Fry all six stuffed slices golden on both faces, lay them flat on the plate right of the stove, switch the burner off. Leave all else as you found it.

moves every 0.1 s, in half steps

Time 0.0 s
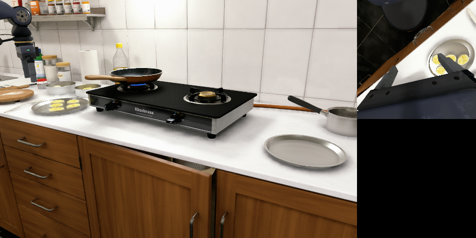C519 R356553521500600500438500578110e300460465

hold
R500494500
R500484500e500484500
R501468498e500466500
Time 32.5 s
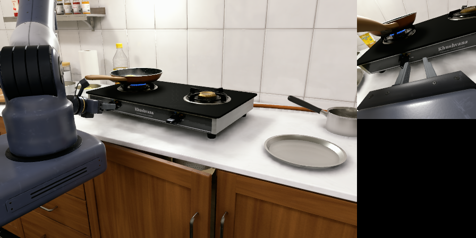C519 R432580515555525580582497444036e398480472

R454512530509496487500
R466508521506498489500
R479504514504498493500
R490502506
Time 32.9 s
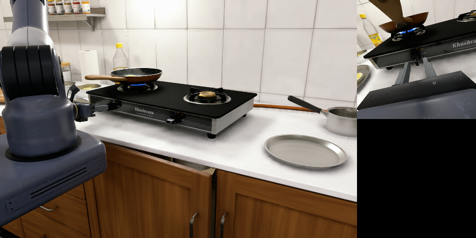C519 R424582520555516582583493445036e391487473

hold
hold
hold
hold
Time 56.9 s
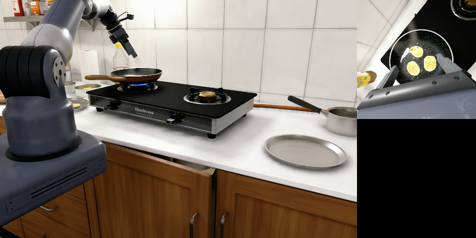C519 R449537574547587518536500407104e423482478

hold
hold
hold
hold
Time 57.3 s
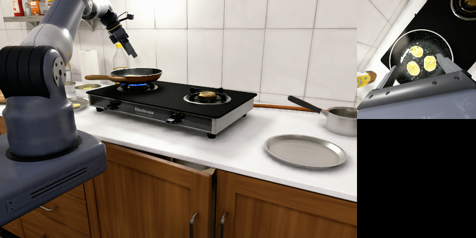C519 R449537574547587518536500407104e423482478

hold
hold
hold
hold
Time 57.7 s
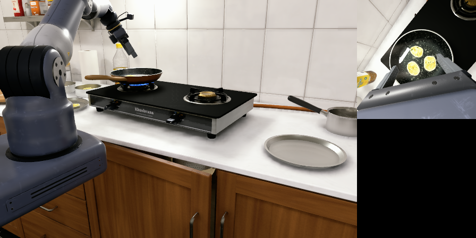C519 R449537574547587518536500407104e423482478

hold
hold
hold
hold
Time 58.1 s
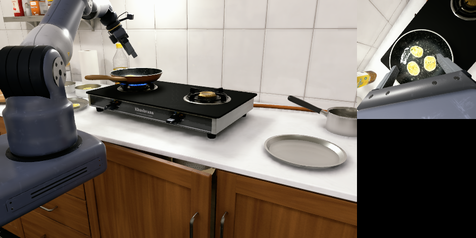C519 R449537574547587518536500407104e423482478

hold
hold
hold
hold
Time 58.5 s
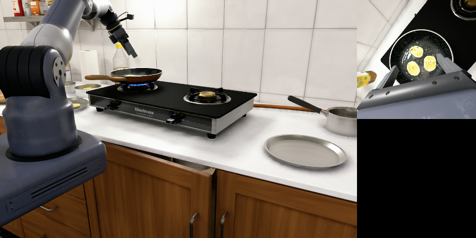C519 R449537574547587518536500407104e423482478

hold
hold
hold
hold
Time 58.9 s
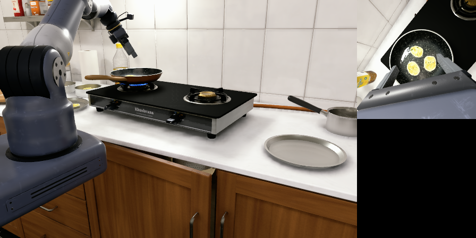C519 R449537574547587518536500407104e423482478

hold
hold
hold
hold
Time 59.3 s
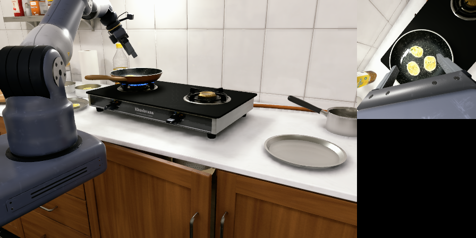C519 R449537574547587518536500407104e423482478

hold
hold
hold
hold
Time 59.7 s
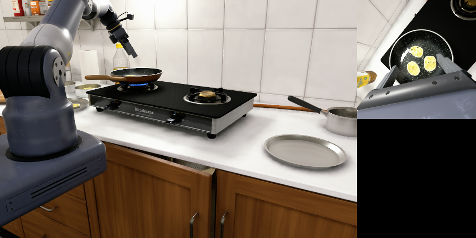C519 R449537574547587518536500407104e423482478

hold
hold
hold
hold
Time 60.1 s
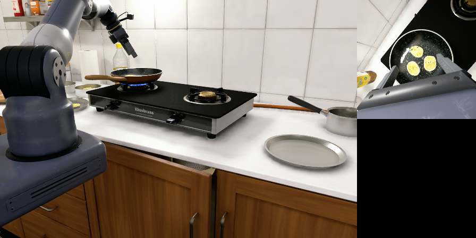C519 R449537574547587518536500407104e423482478

hold
hold
hold
hold
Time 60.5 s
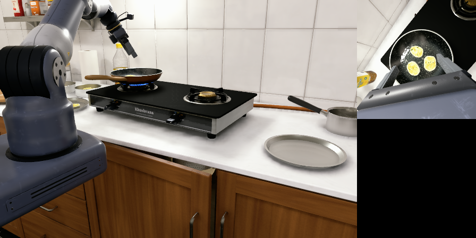C519 R449537574547587518536500407104e423482478

hold
hold
hold
hold
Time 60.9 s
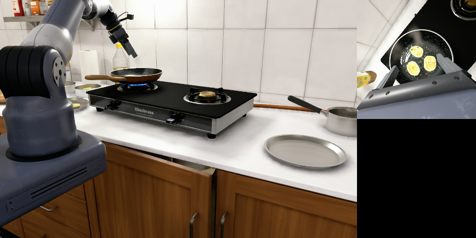C519 R449537574547587518536500407104e423482478

hold
hold
hold
hold
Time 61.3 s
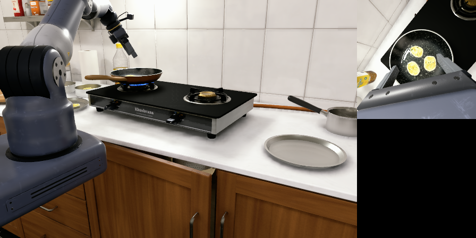C519 R449537574547587518536500407104e423482478

hold
hold
hold
hold
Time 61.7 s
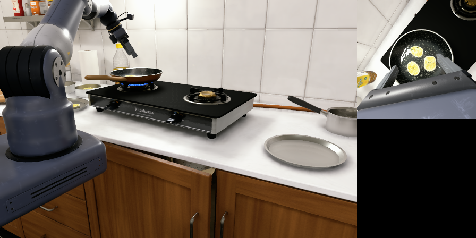C519 R449537574547587518536500407104e423482478

hold
hold
R500498496
hold
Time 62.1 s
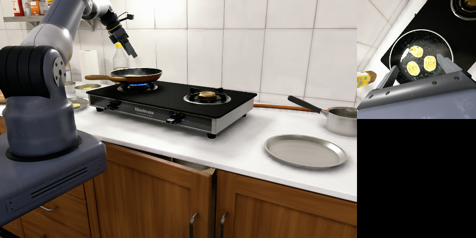C519 R449537574547587518536500407104e423482478

hold
hold
hold
hold
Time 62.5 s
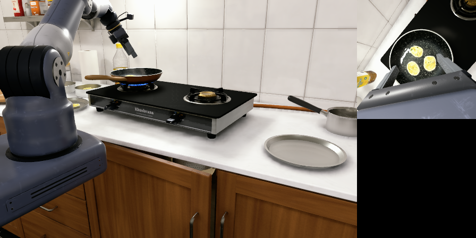C519 R449537574547587518536500407104e423482478

hold
hold
hold
hold
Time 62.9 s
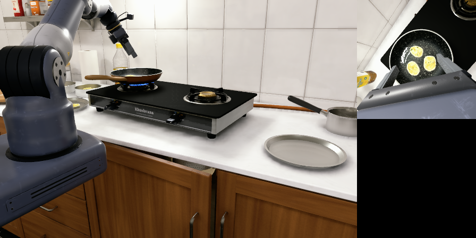C519 R449537574547587518536500407104e423482478

hold
hold
hold
hold
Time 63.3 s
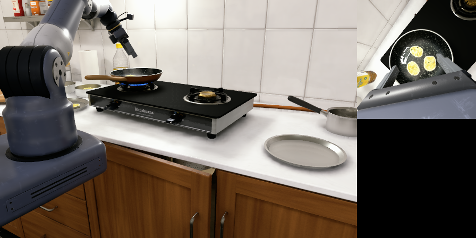C519 R449537574547587518536500407104e423482478

hold
hold
hold
hold
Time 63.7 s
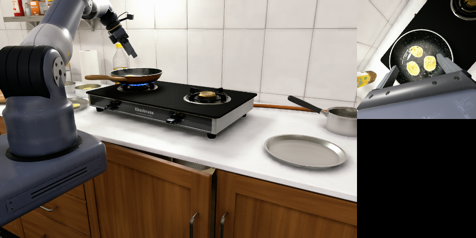C519 R449537574547587518536500407104e423482478

hold
hold
hold
hold
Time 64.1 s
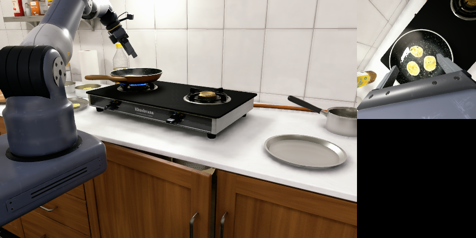C519 R449537574547587518536500407104e423482478

hold
hold
hold
hold
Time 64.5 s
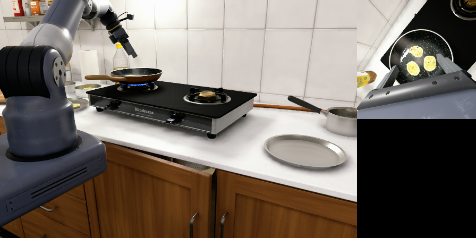C519 R449537574547587518536500407104e423482478

hold
hold
hold
hold
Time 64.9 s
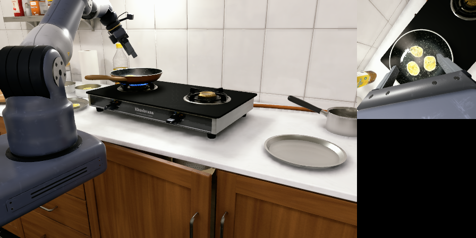C519 R449537574547587518536500407104e423482478

hold
hold
hold
hold
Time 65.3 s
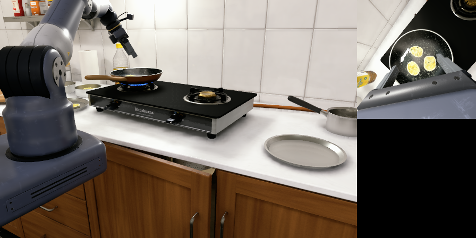C519 R449537574547587518536500407104e423482478

hold
hold
hold
hold
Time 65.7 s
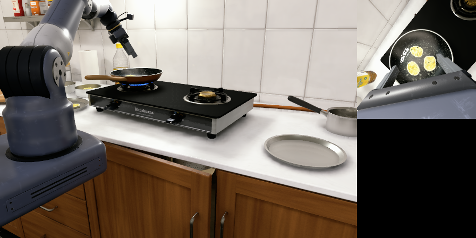C519 R449537574547587518536500407104e423482478

hold
hold
hold
hold
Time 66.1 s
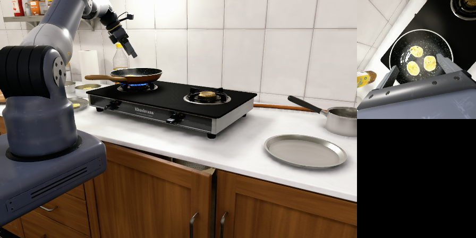C519 R449537574547587518536500407104e423482478

hold
hold
hold
hold
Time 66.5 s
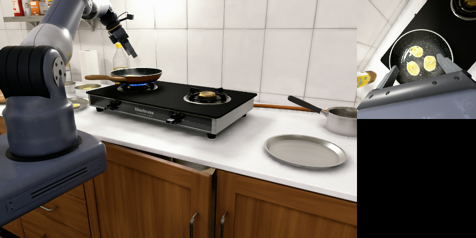C519 R449537574547587518536500407104e423482478

hold
hold
hold
hold
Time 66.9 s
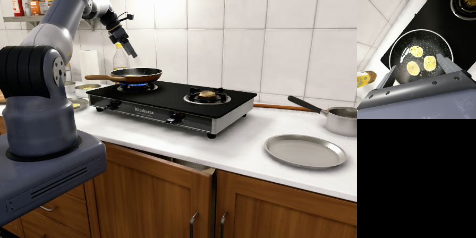C519 R449537574547587518536500407104e423482478

hold
hold
hold
hold
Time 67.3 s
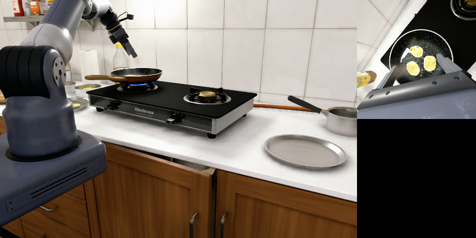C519 R449537574547587518536500407104e423482478

hold
hold
hold
hold
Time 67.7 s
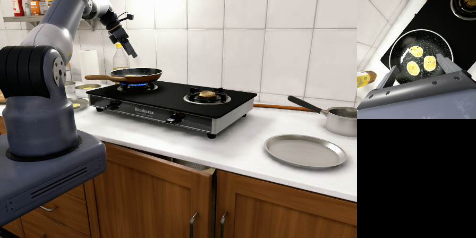C519 R449537574547587518536500407104e423482478

hold
hold
hold
hold
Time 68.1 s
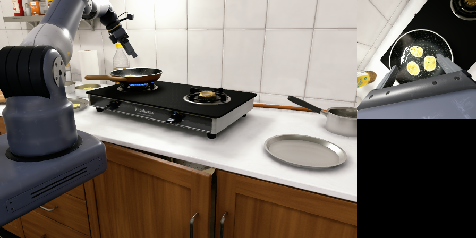C519 R449537574547587518536500407104e423482478

hold
hold
hold
hold
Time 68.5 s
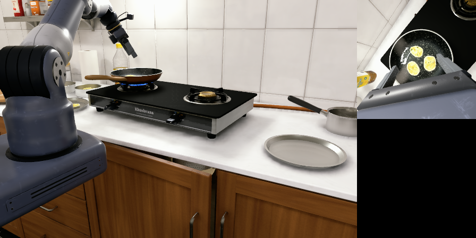C519 R449537574547587518536500407104e423482478

hold
hold
hold
hold
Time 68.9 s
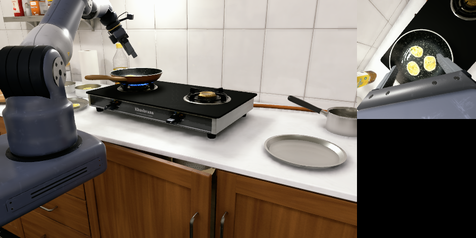C519 R449537574547587518536500407104e423482478

hold
hold
hold
hold
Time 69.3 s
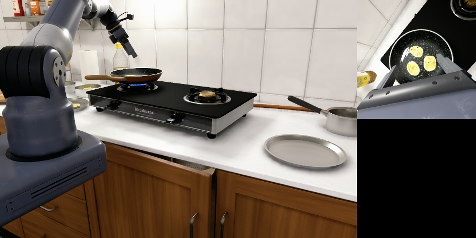C519 R449537574547587518536500407104e423482478

hold
hold
hold
hold
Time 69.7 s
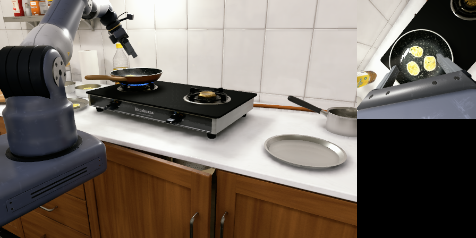C519 R449537574547587518536500407104e423482478

hold
hold
hold
hold
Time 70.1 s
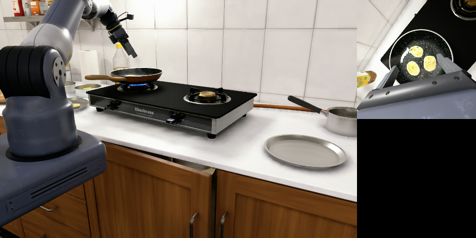C519 R449537574547587518536500407104e423482478

hold
hold
hold
hold
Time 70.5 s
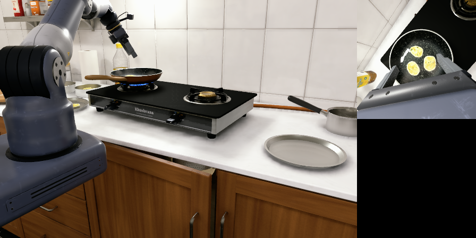C519 R449537574547587518536500407104e423482478

hold
hold
hold
hold
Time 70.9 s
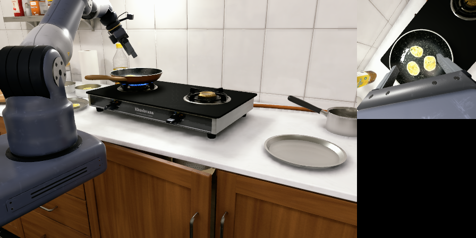C519 R449537574547587518536500407104e423482478

hold
hold
hold
hold
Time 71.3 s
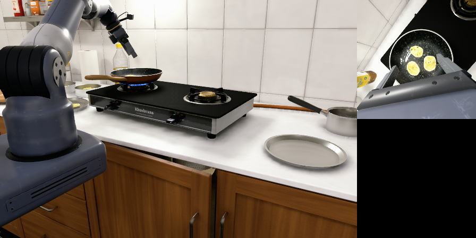C519 R449537574547587518536500407104e423482478

hold
hold
hold
hold
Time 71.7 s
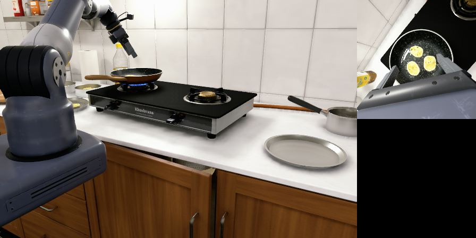C519 R449537574547587518536500407104e423482478

hold
hold
hold
hold
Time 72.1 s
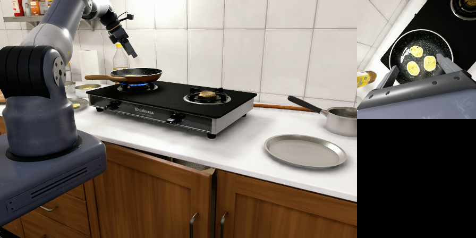C519 R449537574547587518536500407104e423482478

hold
hold
hold
hold
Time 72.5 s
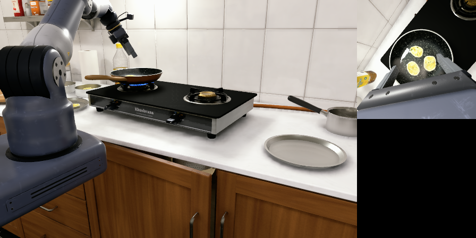C519 R449537574547587518536500407104e423482478

hold
hold
hold
hold
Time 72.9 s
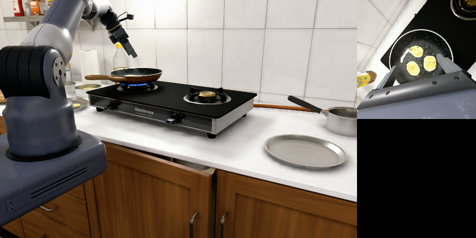C519 R449537574547587518536500407104e423482478

hold
hold
hold
hold
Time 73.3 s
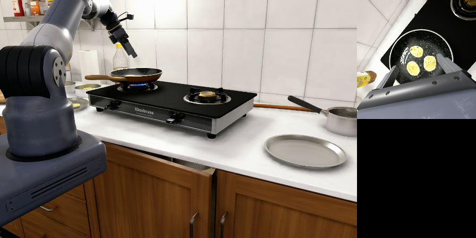C519 R449537574547587518536500407104e423482478

hold
hold
hold
hold
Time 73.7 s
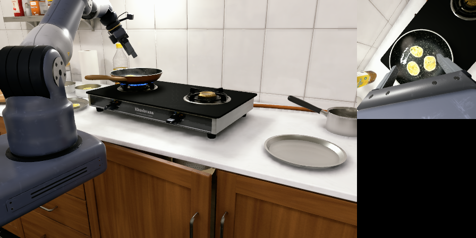C519 R449537574547587518536500407104e423482478

hold
hold
hold
hold
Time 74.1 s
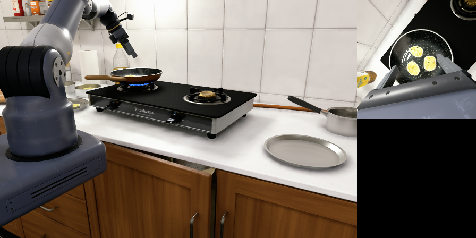C519 R449537574547587518536500407104e423482478

hold
hold
hold
hold
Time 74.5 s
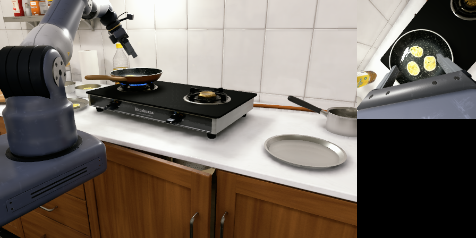C519 R449537574547587518536500407104e423482478

hold
hold
hold
hold
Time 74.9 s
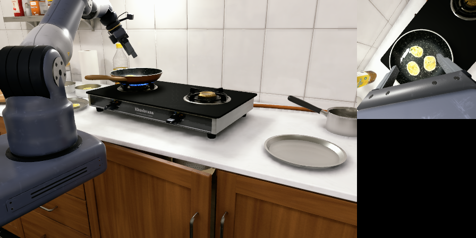C519 R449537574547587518536500407104e423482478

hold
hold
hold
hold
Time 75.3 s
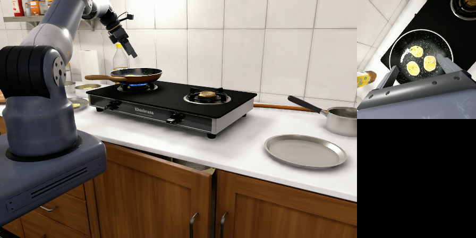C519 R449537574547587518536500407104e423482478

hold
hold
hold
hold
